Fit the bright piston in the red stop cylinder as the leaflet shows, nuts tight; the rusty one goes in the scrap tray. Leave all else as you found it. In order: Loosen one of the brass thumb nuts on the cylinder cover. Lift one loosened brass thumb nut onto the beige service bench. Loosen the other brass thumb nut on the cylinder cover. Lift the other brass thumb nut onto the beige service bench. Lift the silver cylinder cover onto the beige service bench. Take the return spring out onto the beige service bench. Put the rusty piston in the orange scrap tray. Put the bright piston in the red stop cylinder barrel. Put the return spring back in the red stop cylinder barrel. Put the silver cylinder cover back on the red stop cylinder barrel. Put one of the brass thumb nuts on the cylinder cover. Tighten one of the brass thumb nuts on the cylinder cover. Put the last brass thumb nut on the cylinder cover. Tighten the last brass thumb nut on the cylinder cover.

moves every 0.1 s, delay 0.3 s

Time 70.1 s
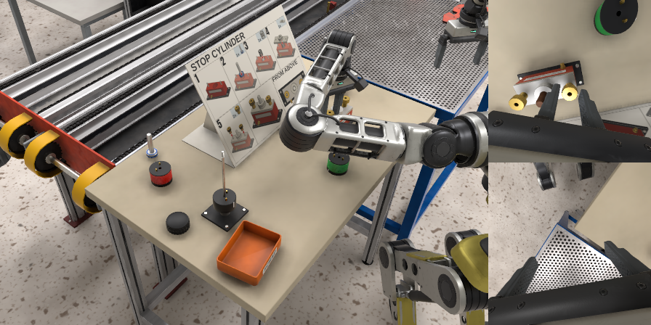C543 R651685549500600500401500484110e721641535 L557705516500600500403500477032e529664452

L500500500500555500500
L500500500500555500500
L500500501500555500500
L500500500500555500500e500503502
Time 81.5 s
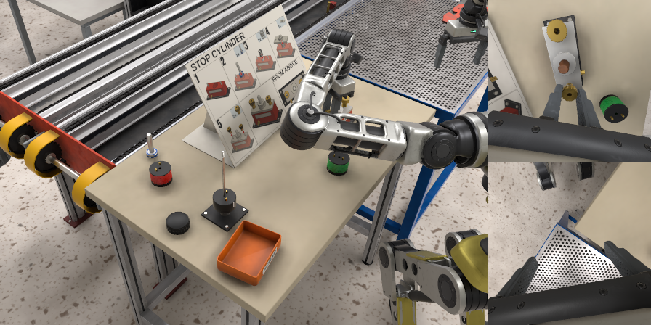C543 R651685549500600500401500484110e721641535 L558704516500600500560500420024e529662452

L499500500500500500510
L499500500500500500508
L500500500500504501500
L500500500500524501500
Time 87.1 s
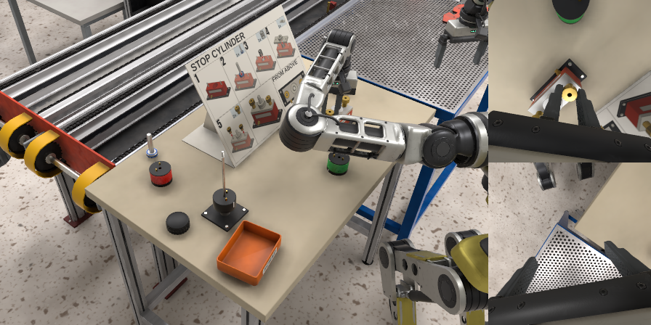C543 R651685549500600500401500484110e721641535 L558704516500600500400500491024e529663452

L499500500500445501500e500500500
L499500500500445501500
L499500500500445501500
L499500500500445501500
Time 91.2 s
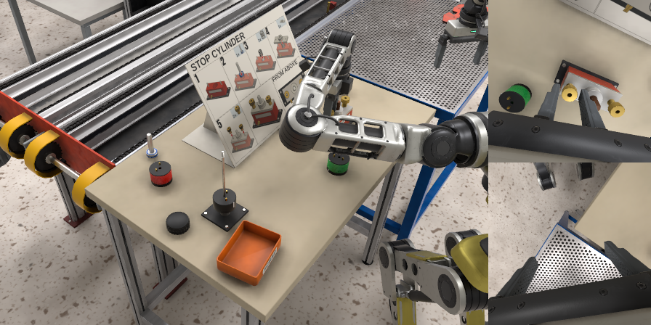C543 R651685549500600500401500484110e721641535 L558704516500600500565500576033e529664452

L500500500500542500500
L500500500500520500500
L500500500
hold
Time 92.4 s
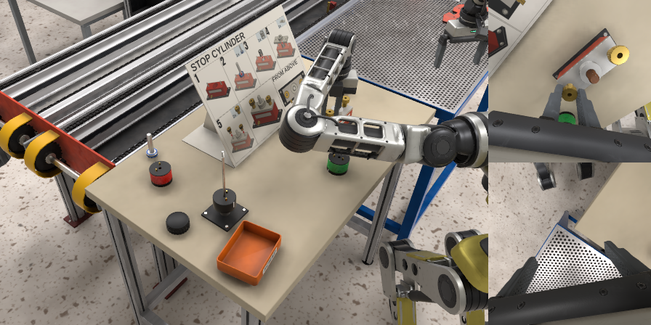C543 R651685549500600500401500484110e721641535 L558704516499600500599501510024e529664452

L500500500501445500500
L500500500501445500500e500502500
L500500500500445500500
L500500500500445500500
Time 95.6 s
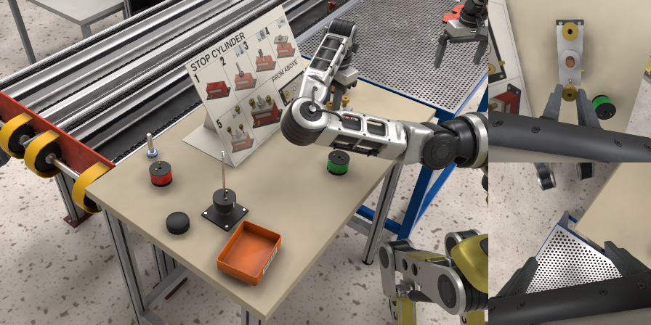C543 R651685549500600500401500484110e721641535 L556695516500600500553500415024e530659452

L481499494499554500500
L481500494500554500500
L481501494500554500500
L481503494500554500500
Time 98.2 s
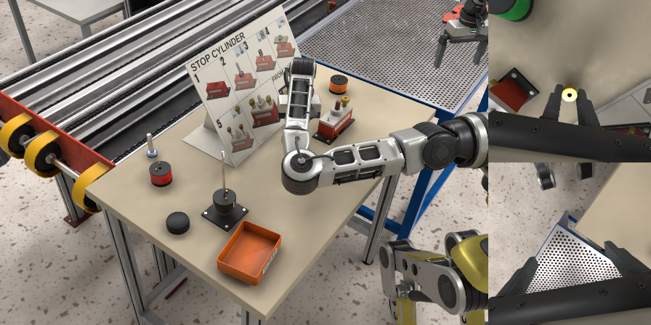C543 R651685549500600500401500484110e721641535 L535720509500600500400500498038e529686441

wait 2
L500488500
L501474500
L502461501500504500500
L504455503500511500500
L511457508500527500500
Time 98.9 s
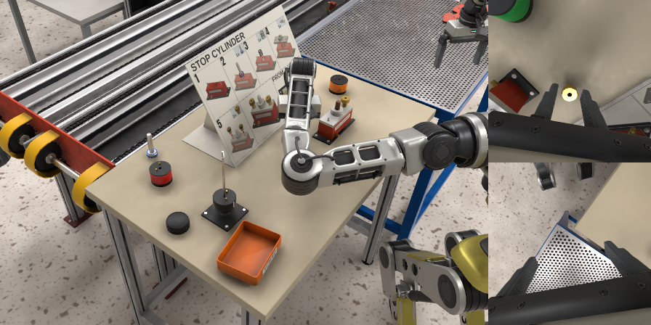C543 R651685549500600500401500484110e721641535 L535714509500600500400500498038e529684442

L518466512500543500500
L521477514500551500500
L521487514500554500500e503475513
L521494514500554500500e503481514
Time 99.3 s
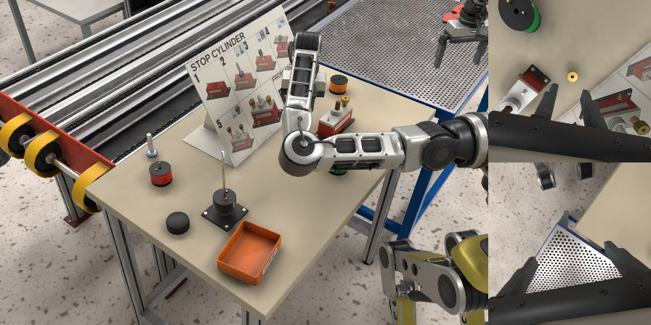C543 R651685549500600500401500484110e721641535 L538698511500600500404500528038e528669446

L522497515500554500503e504481514
L522499515500555500500e504484515
L522500515500555500500
L521500515500554499500
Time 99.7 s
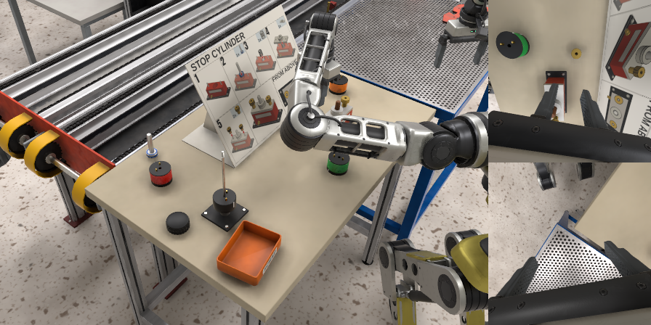C543 R651685549500600500401500484110e721641535 L549692518500600500464500593038e530658452

L521500514500554499500
L522500514500555500500
L522500515500555500500
L521500515500554500500e506492519
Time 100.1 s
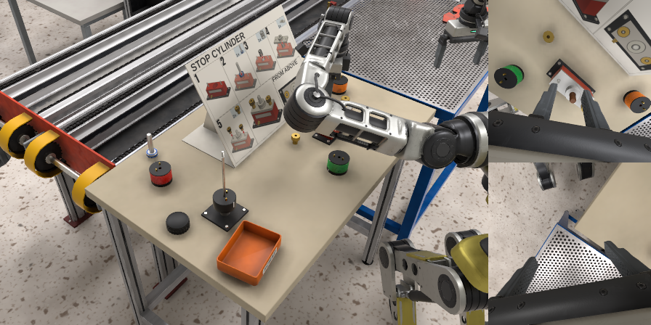C543 R651685549500600500401500484110e721641535 L557692524500600500535500594041e533651459

L520501514500552500500e506495519
L517506511500543499500
L512510508500531499500
L506507504501517500500
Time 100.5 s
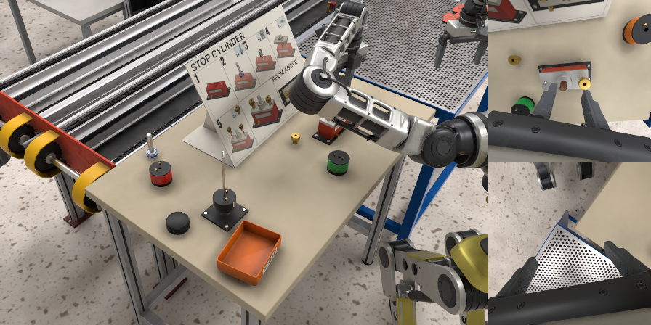C543 R651685549500600500401500484110e721641535 L567692530499600500593501537041e536647468

L502503501
hold
hold
L499511501499507499500
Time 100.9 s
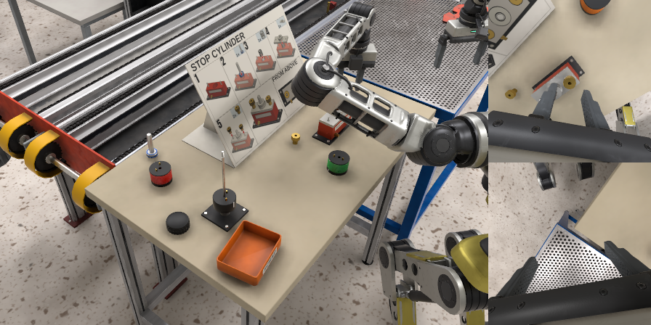C543 R651685549500600500401500484110e721641535 L572695533500600500600500498041e537647471

L499522501499514499500
L500524500500511500500
L501518500
L500510500
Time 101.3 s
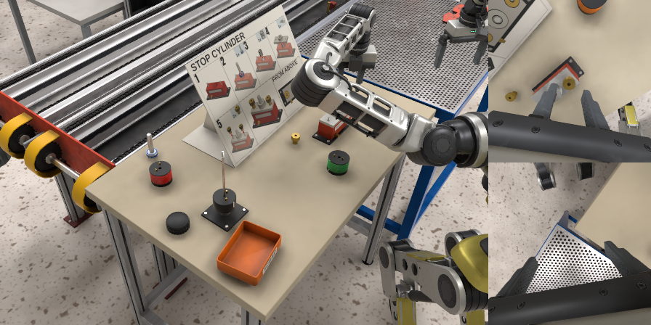C543 R651685549500600500401500484110e721641535 L571700533500600500599499488041e536649471

hold
hold
L500500500500500500460
hold
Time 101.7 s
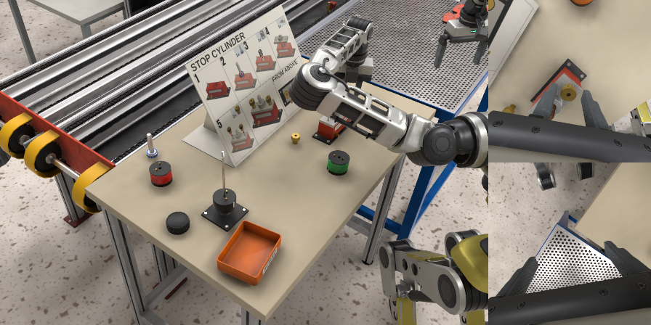C543 R651685549500600500401500484110e721641535 L572705533500600500599500484041e535650471

hold
hold
hold
hold
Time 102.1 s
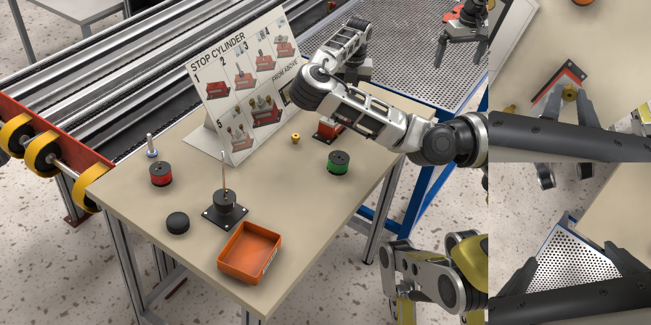C543 R651685549500600500401500484110e721641535 L571705533500600500599500484024e535650471

L501500500500477500500
L501500500500453500500e501497500
L501500500500445500500
L501500500500445500500
L501499500500445500500
L501499500500444500500e502496499
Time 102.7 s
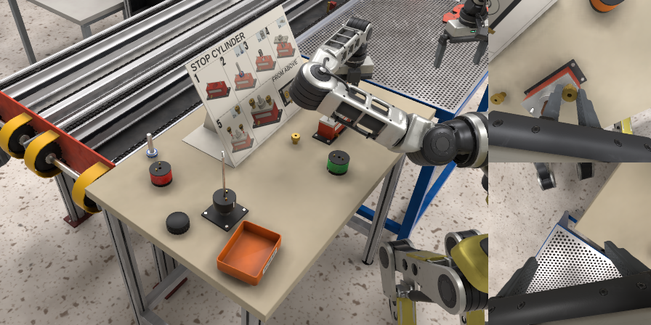C543 R651685549500600500401500484110e721641535 L571705533500600500596500529024e536649471

L501499500500444500500
L501499500500445500500
L501499500500445500500
L501499500500445500500
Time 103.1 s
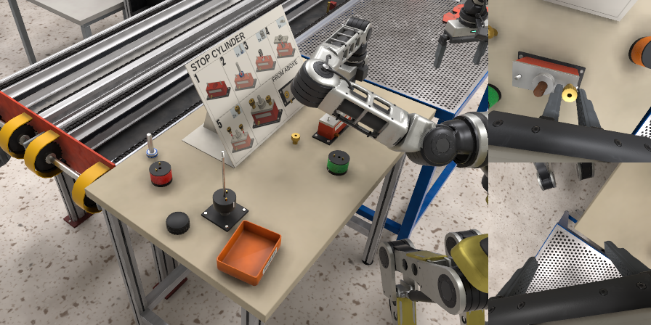C543 R651685549500600500401500484110e721641535 L571705533500600500533500594024e537647470

L501499500500445500500e502495500
L501499500500445500500
L501499500500445500500
L501499500500445500500
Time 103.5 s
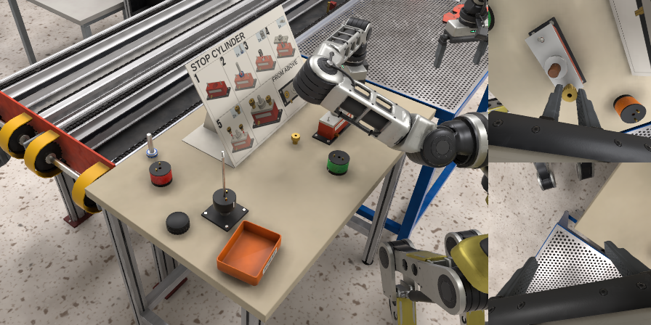C543 R651685549500600500401500484110e721641535 L571705533500600500462500592024e538644470

L501499501500445500500
L501499501500445500500
L500499501500445500500
L500499501500445500500e506491500
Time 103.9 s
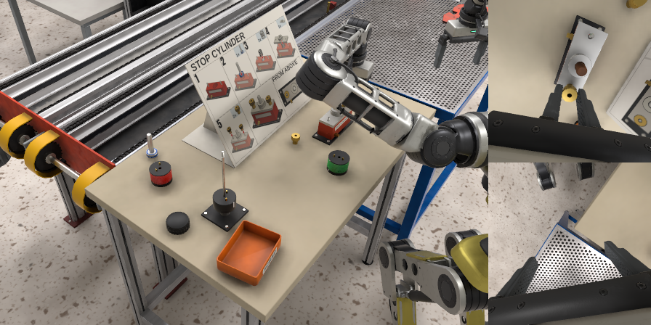C543 R651685549500600500401500484110e721641535 L571705533501600500403501523024e540640469

L500499501500445501500
L500499501500445500500
L500499500500445500500
L500499500500445500500
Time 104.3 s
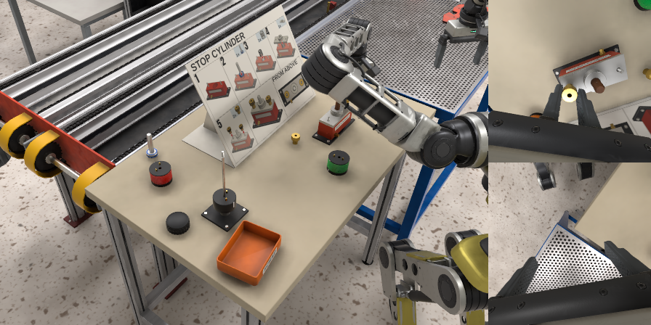C543 R651685549500600500401500484110e721641535 L571705533501600500412501452024e543635469

L500499500500445500500e507492501
L500499500500445500500e504496501
L500499500500445500500e500500501
L500499500500449500500
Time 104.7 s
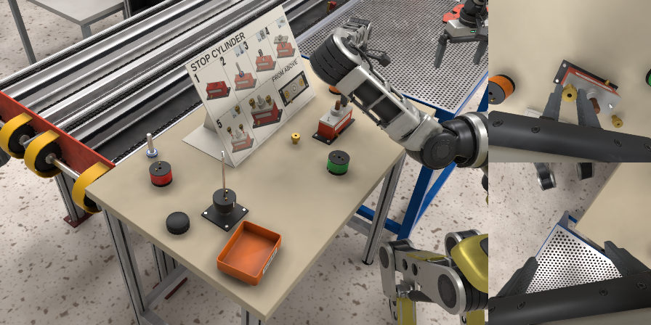C543 R651685549500600500401500484110e721641535 L572705533500600500477500403024e546630468

L500499500500468500500
hold
hold
hold
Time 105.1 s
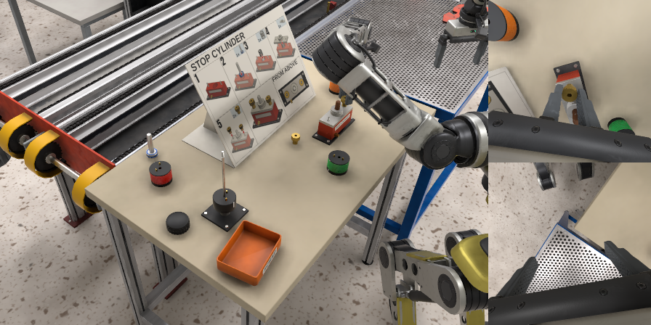C543 R651685549500600500401500484110e721641535 L572705533500600500553500415024e547629469

hold
hold
L500498499e498503500
hold
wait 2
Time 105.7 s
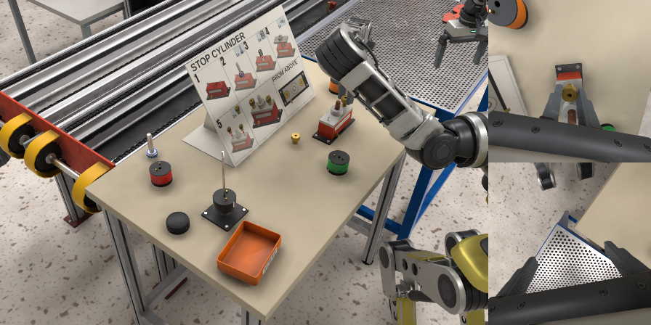C543 R651685549500600500401500484110e721641535 L572705533500600500554500416024e547629468

L500498499499500500510
L500498499499500500508
hold
hold
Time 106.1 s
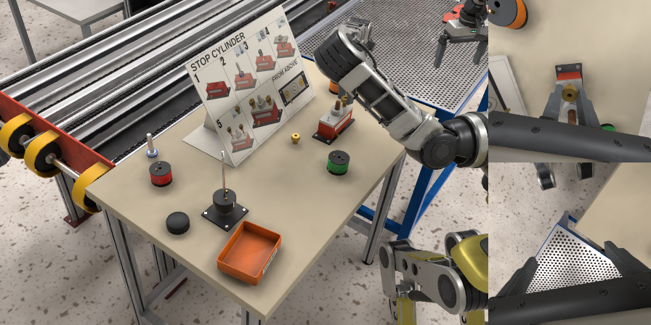C543 R651685549500600500401500484110e721641535 L571705533500600500554500416033e547629469

L500501500500512500500
L500501500500533500500
L500500500500547500500
L499500500500552500500
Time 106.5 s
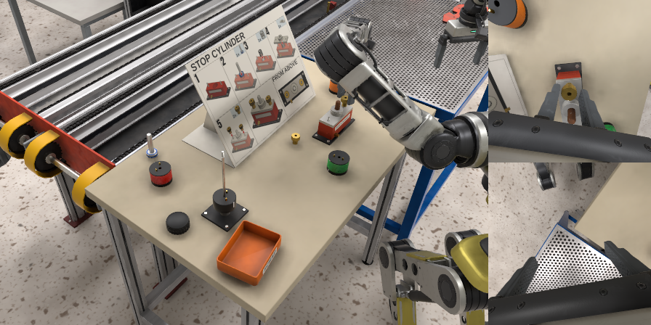C543 R651685549500600500401500484110e721641535 L571704533500600500548500412032e547630469

L500500500500553500500
L500500500500553500500
L500500500500553500500
L500500500500553499500
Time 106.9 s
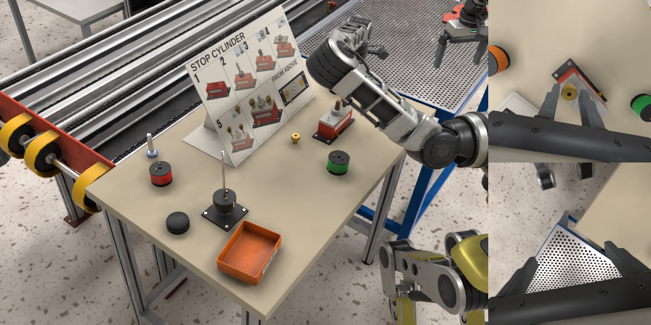C543 R651685549500600500401500484110e721641535 L571704533500600500474500403032e543635469

L500500500499552500500
L500500500500552500500
L500500500500553500500
L500500500500553500500e495511502
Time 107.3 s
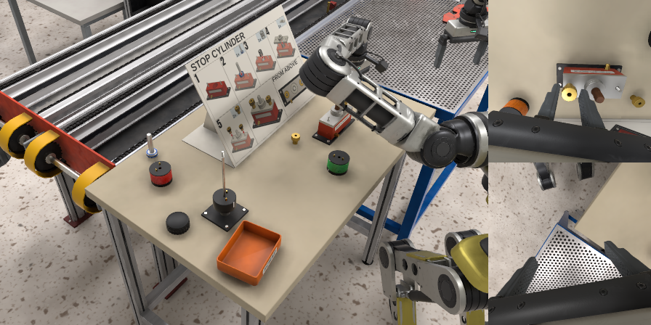C543 R651685549500600500401500484110e721641535 L571704533500600500413500451032e540639469

L500500500500553500500
L500500500500553500500
L500500500500552500500
L500500500500552500500
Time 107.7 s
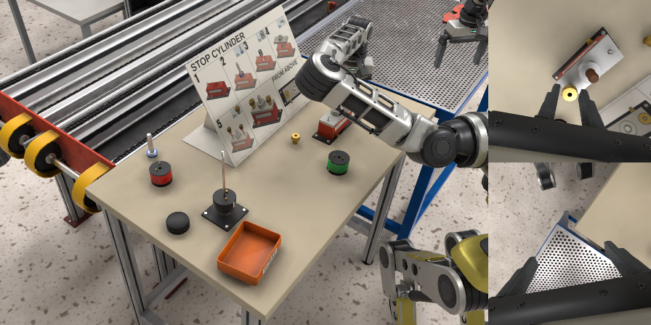C543 R651685549500600500401500484110e721641535 L571704533500600500408500539032e538644470

L500500500500553500500
L500500500500553500500e497508503
L500500500500553500500
L500501500500553500500
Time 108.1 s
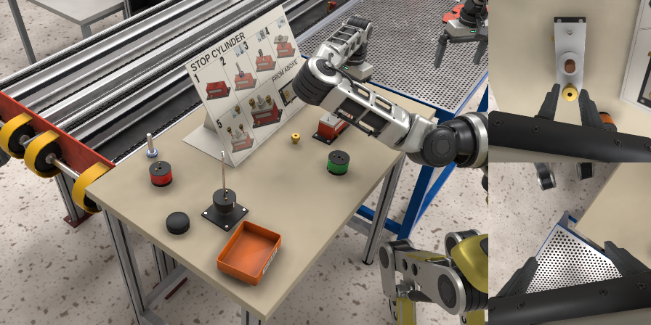C543 R651685549500600500401500484110e721641535 L571704533500600500455500589032e537646470

L500500500500553500500
L500500500500552500500
L500500500500552500500e498507502
L500500500500553500500
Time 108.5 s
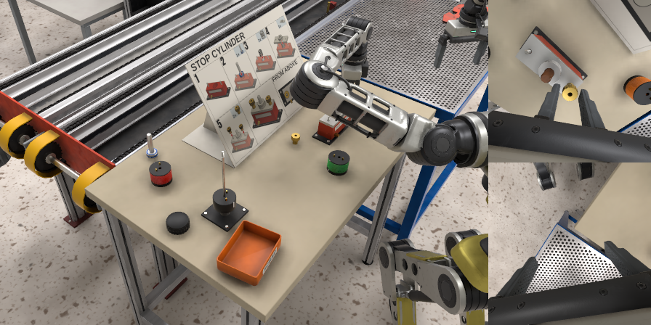C543 R651685549500600500401500484110e721641535 L571704533500600500534500594032e536649471

L500500500500541500500
L500500500500519500500
L500500500500505500500
hold
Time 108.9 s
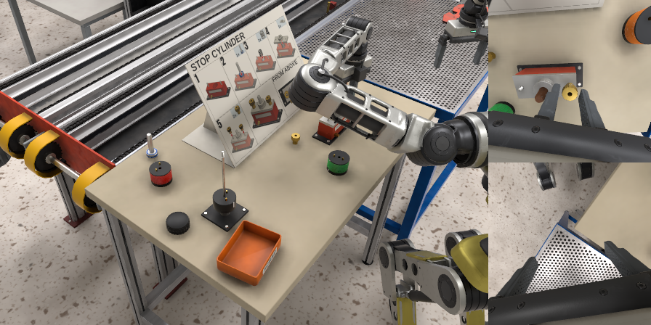C543 R651685549500600500401500484110e721641535 L571704533500600500588500548032e535651471

L500500501500500500468
hold
L500500500
hold
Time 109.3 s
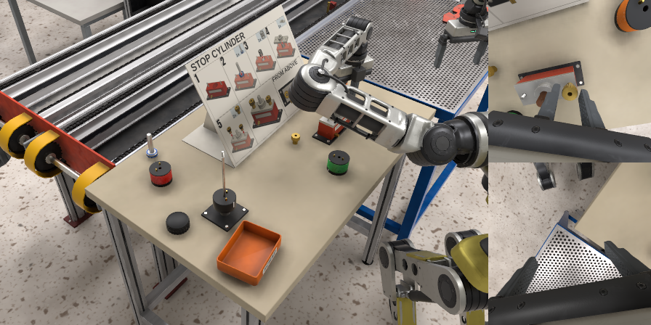C543 R651685549500600500401500484110e721641535 L571704533500600500590500544024e535651471

L500500500500487500500
L500500500500465500500
L500500500500450500500e501497499
L500500500500445500500
L500500500500445500500
